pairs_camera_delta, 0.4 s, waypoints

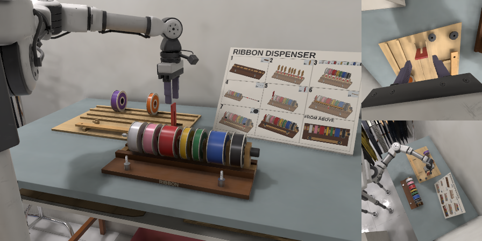R -29 -78 1029, 2 94 34, -34 32 -88, 54. Base. Camera 383, -2 -94 -33

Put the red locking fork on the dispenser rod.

position x=+1 y=+43 z=+14 rotation rx=-0.6 ry=+0.5 rz=+0.0 | base forward=+0 left=+0 turn_left=+0.0
